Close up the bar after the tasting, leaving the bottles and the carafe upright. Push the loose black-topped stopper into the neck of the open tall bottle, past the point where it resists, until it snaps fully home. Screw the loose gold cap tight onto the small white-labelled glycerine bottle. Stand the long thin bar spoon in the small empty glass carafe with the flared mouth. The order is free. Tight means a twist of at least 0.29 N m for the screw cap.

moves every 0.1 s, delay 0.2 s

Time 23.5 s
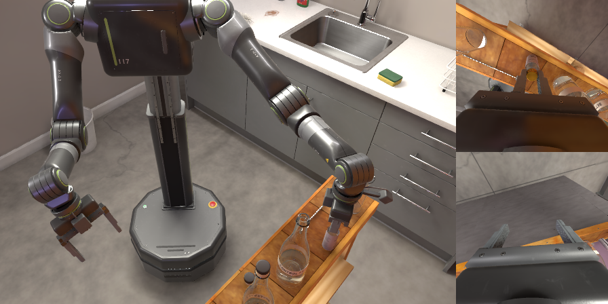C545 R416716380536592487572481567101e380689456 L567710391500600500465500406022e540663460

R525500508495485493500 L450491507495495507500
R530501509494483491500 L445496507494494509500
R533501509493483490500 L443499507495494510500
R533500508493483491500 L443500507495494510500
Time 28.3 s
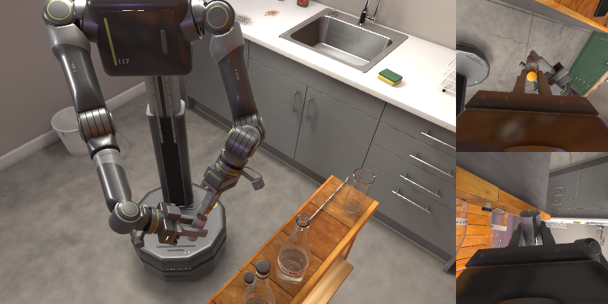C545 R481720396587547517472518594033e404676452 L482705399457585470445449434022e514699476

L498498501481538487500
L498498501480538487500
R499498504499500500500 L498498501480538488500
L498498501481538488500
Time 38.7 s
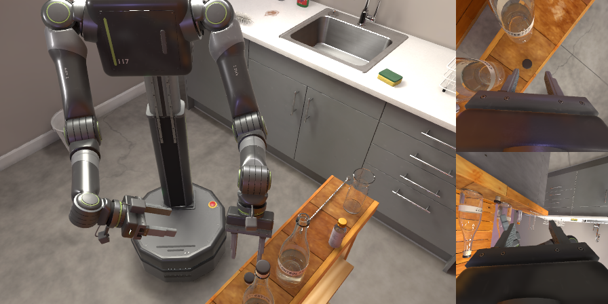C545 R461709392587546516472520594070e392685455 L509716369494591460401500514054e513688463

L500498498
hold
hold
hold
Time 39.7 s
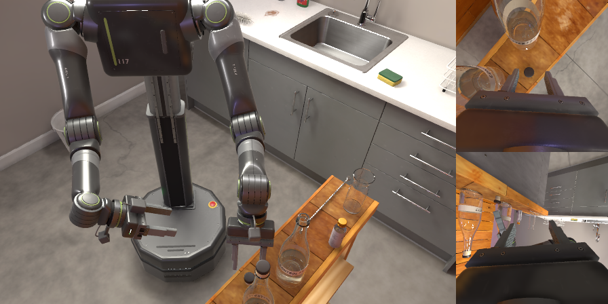C545 R461709393587546516472520594070e392685455 L510720364496591459400500510054e511685459

L501518501
L499512501
L498505502
L499500502
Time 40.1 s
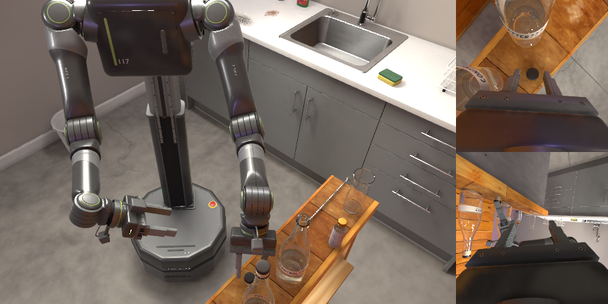C545 R461709393587546516472520594070e392685455 L512729364496591459400500510049e511686460

hold
L499498501500500500460
L499499501500500500460
L499499502500500500460
hold
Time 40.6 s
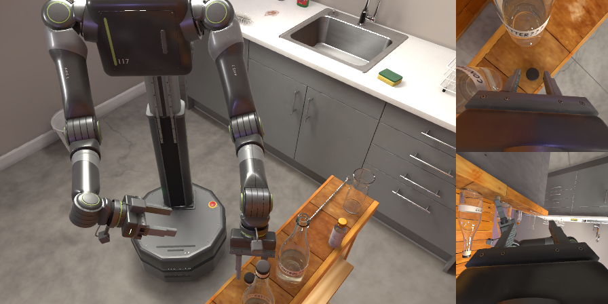C545 R461709393587546516472520594070e392685455 L512730364496591459400500510049e511686460

L499498502500500499460
hold
hold
hold
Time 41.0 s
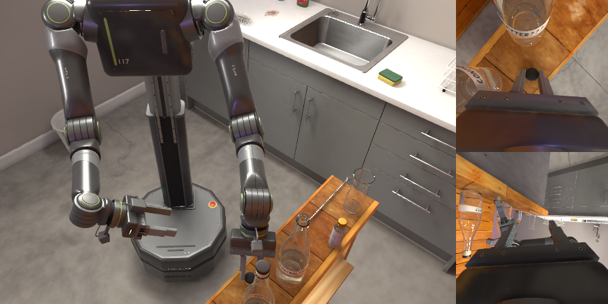C545 R461709393587546516472520594070e392685455 L512730364496591459400500510026e511686460

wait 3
L497489503
L496479505
L495470510
L496463515500500501500
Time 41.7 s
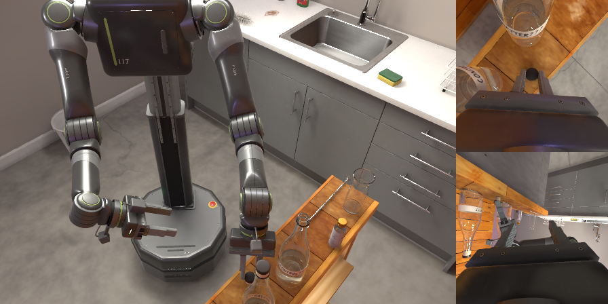C545 R461709393587546516472520594070e392685455 L511728364496591459400500510026e511686460

L500458518
L506455520500500501500
L512455519
L516455518
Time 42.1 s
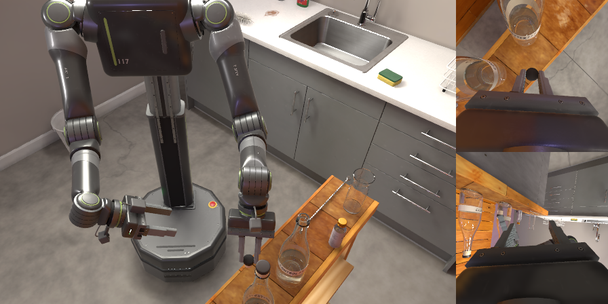C545 R461709393587546516472520594070e392685455 L511713369496591458400500510026e514687462

L519455516
L522456513
L524457511
L525457509
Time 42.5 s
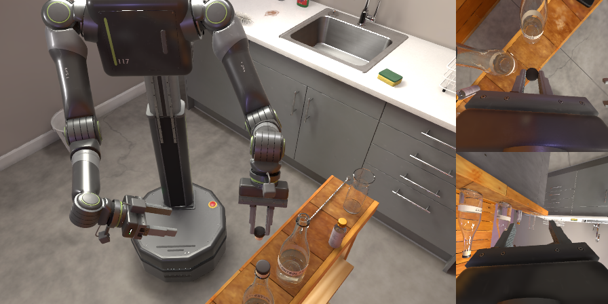C545 R461709393587546516472520594070e392685455 L518693377495591458400499510026e525682462

L526458506
L526459502
L524463499
L520469497500500499500
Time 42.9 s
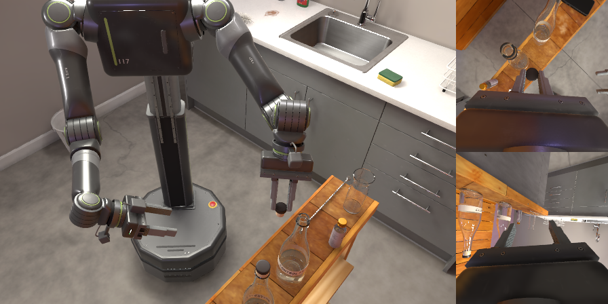C545 R461709393587546516472520594070e392685455 L529675380495591459400499510026e536670461

L514479495
L508488495
L503495498
hold
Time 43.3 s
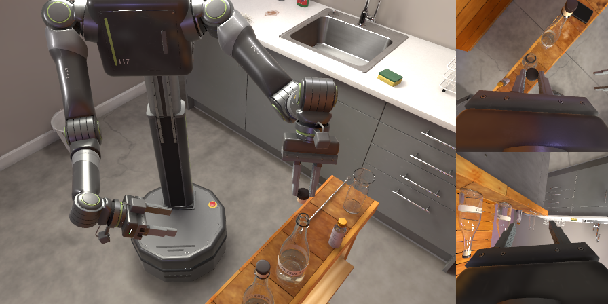C545 R461709393587546516472520594070e392685455 L539662378496591459400500510026e540658458

hold
hold
hold
hold
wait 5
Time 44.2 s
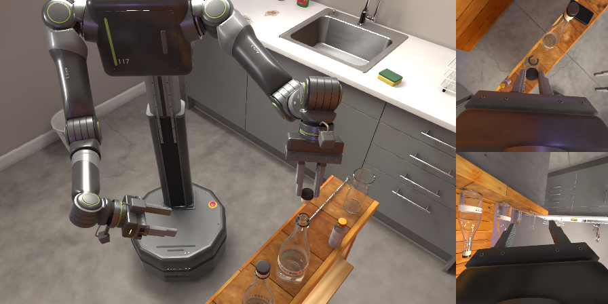C545 R461709393587546516472520594070e392685455 L540661377496591459400500510026e540657457

L497499495
L496500488
L495501485
L495503486
L496504491
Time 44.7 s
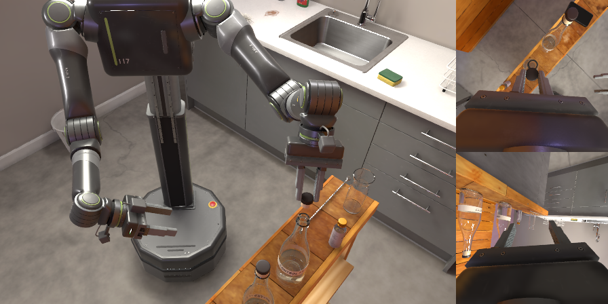C545 R461709393587546516472520594070e392685455 L539661374496591459400500510026e538656455

L498504496
hold
hold
L498499502
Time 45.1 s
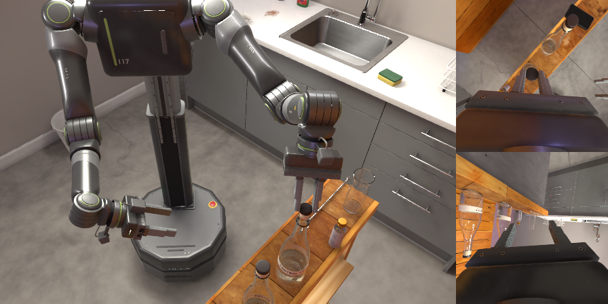C545 R461709392587546516472520594070e392685455 L538664369496591459400500510026e535655453

hold
hold
hold
hold
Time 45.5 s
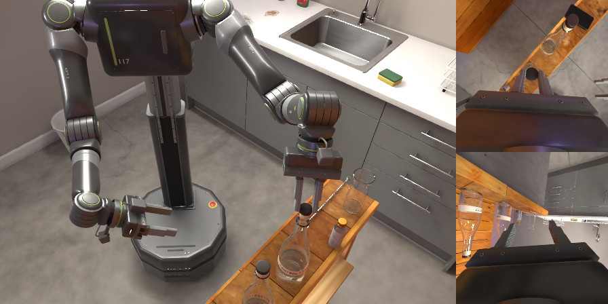C545 R461709393587546516472520594070e392685455 L538664369496591459400500510026e535655453

hold
hold
L498498502
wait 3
L499502502
L500505502
L499506502
L499506502
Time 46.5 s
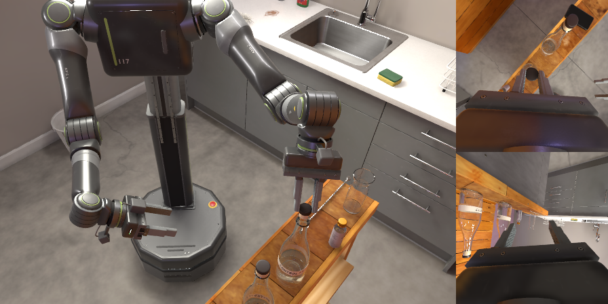C545 R461709393587546516472520594070e392685455 L538664369496591459400500510026e535655453

hold
L498500502
hold
hold
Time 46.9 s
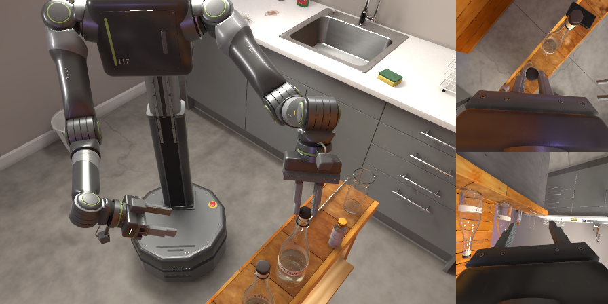C545 R461709393587546516472520594070e392685455 L538667369496591459400500510026e535657454

L499503501
L499508501
L499510501
L499509500
